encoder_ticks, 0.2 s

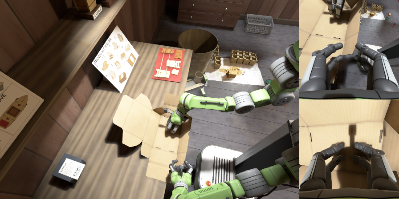R joints -19 -17 71 52 41 -105 143, 536 -9 22, 27 23 -93, 2 -97 -24, 24, tips 18 -20 146, 18 19 147, -18 15 143, -18 -20 147. L joints 30 -23 80 42 116 -156 61, 439 212 70, 6 -75 -66, -99 -13 6, 30, tips 19 23 147, 18 -23 147, -18 -23 147, -18 23 147. Torso joints 681. Base. Camera 510 454 996, 17 -54 -83, -96 -27 -3
1836,1850,2857,2645,2510,856,3679,24,18,-20,146,18,19,147,-18,15,143,-18,-20,147,2395,1781,2962,2531,3364,273,2746,30,19,23,147,18,-23,147,-18,-23,147,-18,23,147,681,0,0,2048

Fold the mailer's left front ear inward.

1835,1851,2835,2650,2504,878,3672,24,18,-21,147,18,20,147,-18,30,151,-18,-20,147,2403,1797,2945,2485,3371,251,2645,30,19,23,147,18,-23,147,-18,-23,147,-18,23,147,681,0,0,2048
